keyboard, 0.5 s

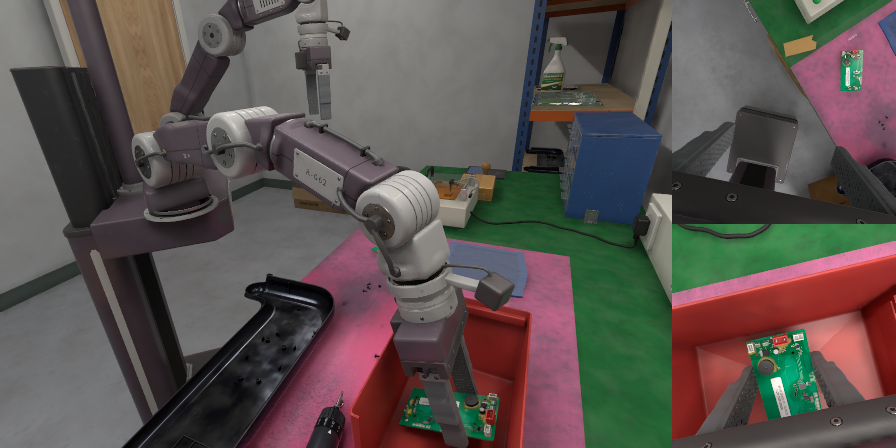R 125 387 303, 27 95 -15, -47 0 -88, 60. L -48 103 926, 0 100 0, 29 0 -96, 110. Camera 1189, -3 40 91, 100 6 0

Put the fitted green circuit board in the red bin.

R> f22 z14
